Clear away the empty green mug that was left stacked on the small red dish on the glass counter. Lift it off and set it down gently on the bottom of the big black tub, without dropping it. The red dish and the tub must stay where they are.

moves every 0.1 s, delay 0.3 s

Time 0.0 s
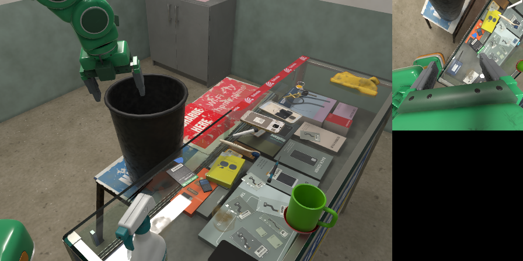C538 R458594406508596528599489509094e399512350

hold
R507501500500499499500
R517503500501496497500
R531505500501493494500
R544507499501491492500
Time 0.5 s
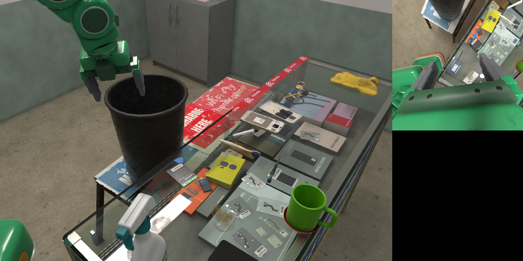C538 R459595406508596528599489509094e400512350

R554509497501489489500
R561509495500487487500
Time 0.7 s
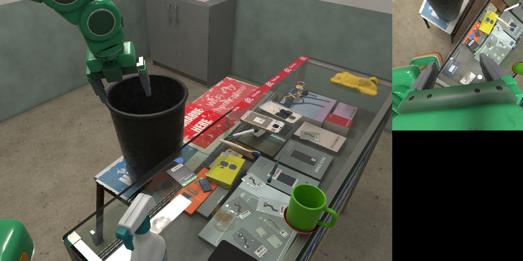C538 R463595406510595529598486513094e401513350

R565510493498487485500
R565512490496486484500
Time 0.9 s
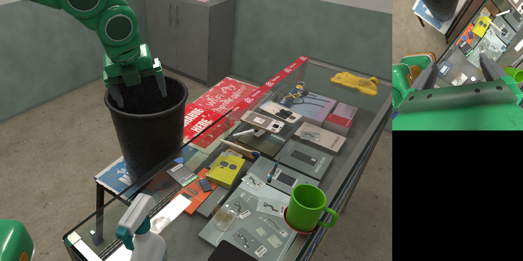C538 R477598405515594530595478522094e412516349

R564511487494486483500
R565511484492486483500e534518500
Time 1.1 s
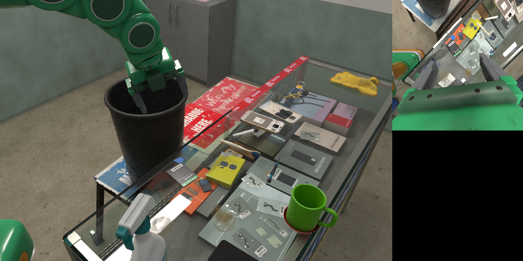C538 R491600404521593531590469532094e421519349

R564511481489485483500
R562512478486485484500
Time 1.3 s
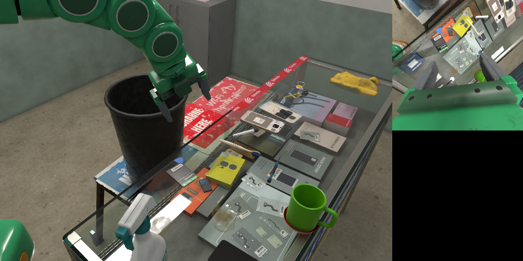C538 R501602402526592530584463540094e425521349

R561513475483484485500
R559514472480483487500
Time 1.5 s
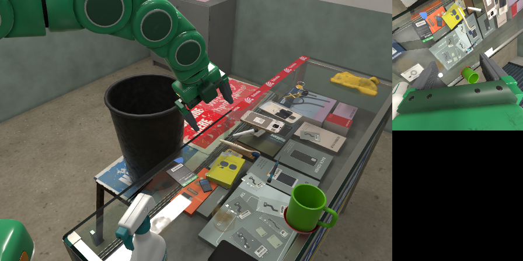C538 R515604398534590527574457551094e433525349

R557518469476483490500
R555519467474482493500
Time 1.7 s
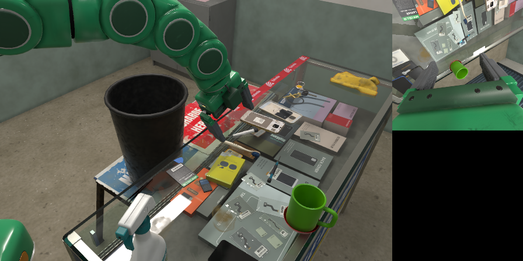C538 R529607393540589522563456564094e440529350

R546522471475483497500
R534520476479486500500
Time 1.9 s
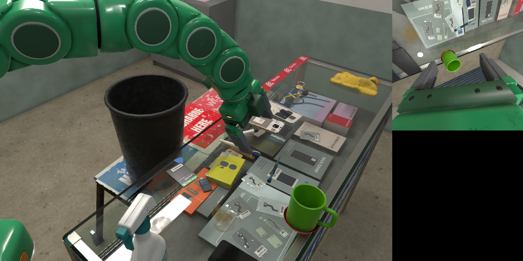C538 R545611384546588510547466582094e452536355

R523520483484489502500
R515517490489492502500
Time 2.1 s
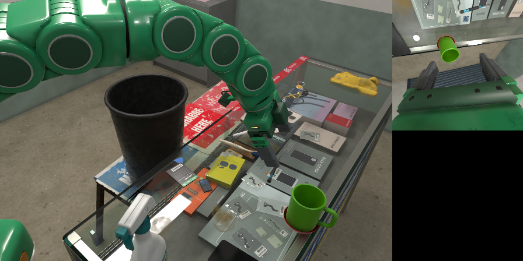C538 R553615379547588502537478590094e457539357

R508512495494495501500
R503503498
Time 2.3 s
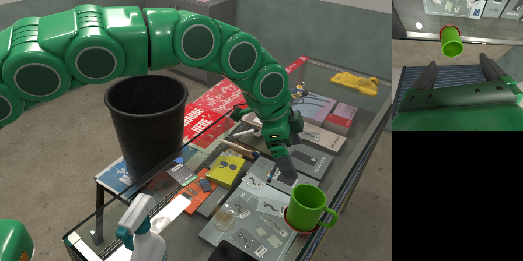C538 R560621374545589493527494596094e466547361

R501500500499500500500
hold
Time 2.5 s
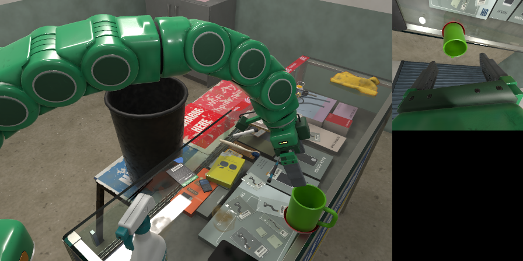C538 R562624373544589491523499597094e468550362

hold
R504504498501500501500
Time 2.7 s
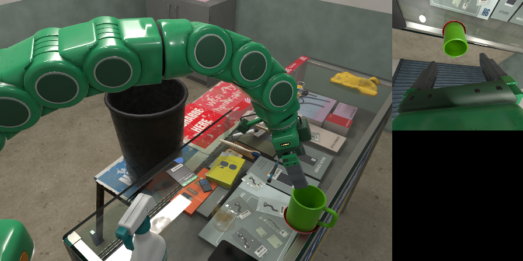C538 R562624373544589490522499598094e468550362

R510512495501500505500
R513520495502500508500
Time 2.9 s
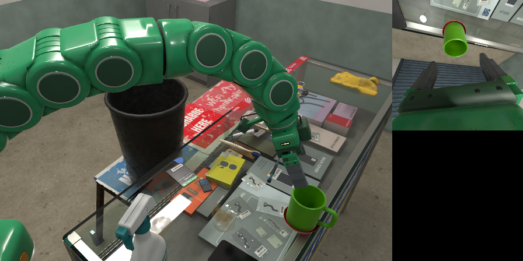C538 R562624373544589490522500597094e469550363

R512525496502500510500
R511525496502501511500e532533501
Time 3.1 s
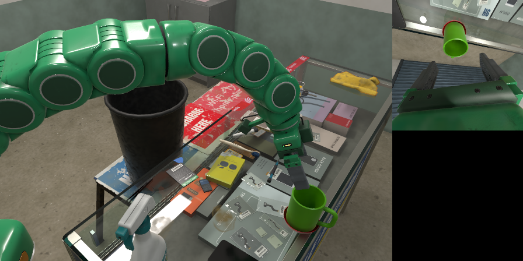C538 R564626372541591491523500597094e472553362

R510527497502500511500
R508527497502500509500
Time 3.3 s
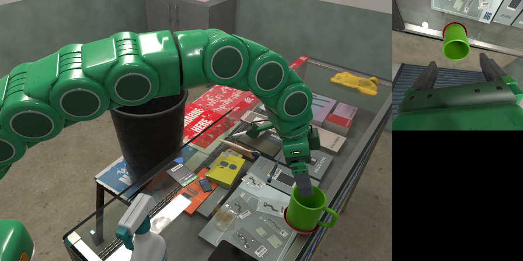C538 R567631371534594493523500597094e478560363

R506523498502500505500
R504519499
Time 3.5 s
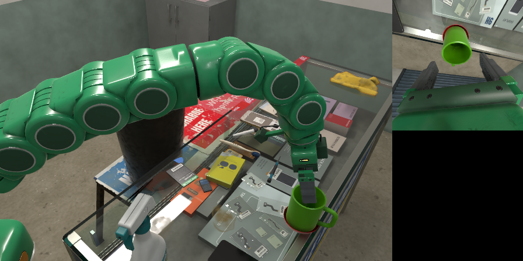C538 R569635370527596493523500597094e482564363

R502508500500500500500
R500502500
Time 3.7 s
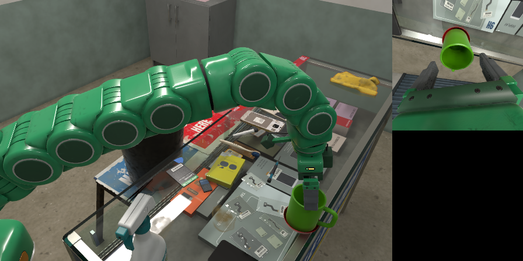C538 R571642369521598495523500597094e490574363

hold
hold
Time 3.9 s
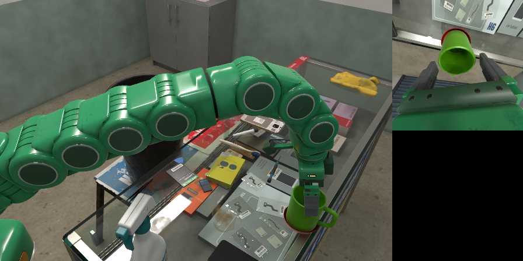C538 R571644369521598495523500597094e490576363

R500499500500500500494
hold
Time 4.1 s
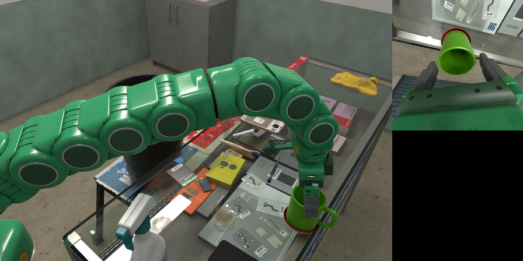C538 R571644369521598495523500597094e490575363

R500500500500500500494
hold
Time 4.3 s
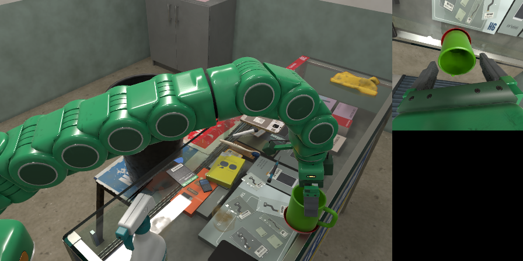C538 R571644369521598495523500597088e490575363

R500500500500500500494
hold
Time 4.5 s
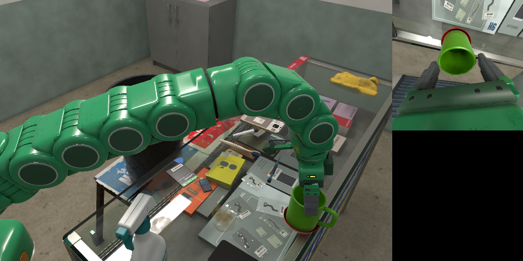C538 R571644369521598495523500597082e490575363

R500500500500500500494
hold
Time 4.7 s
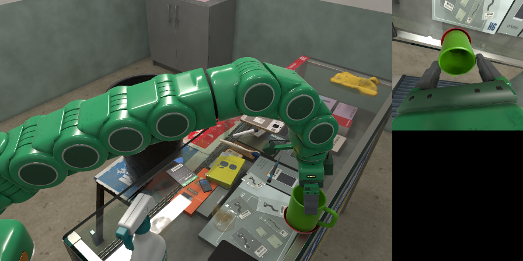C538 R571644369521598495523500597078e490575363

R500499500
R500497500
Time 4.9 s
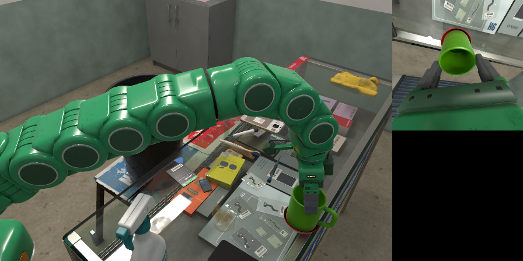C538 R571644369521598495523500597078e490575363

R500494500
R500490500
R500486500
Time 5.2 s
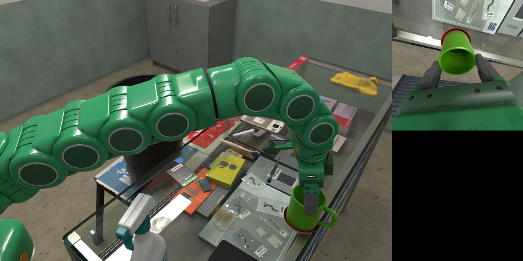C538 R571644369521598495523500597078e490575363

R496482501
R492478503500501500500
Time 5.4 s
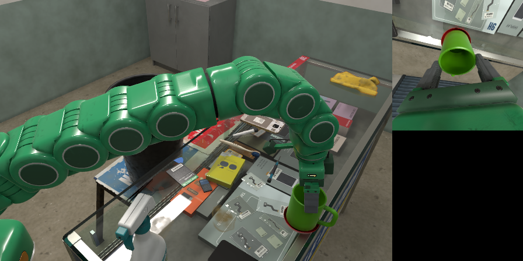C538 R571643369521598495523500597078e490575363

R485474512500503500500
R477472522500505500500
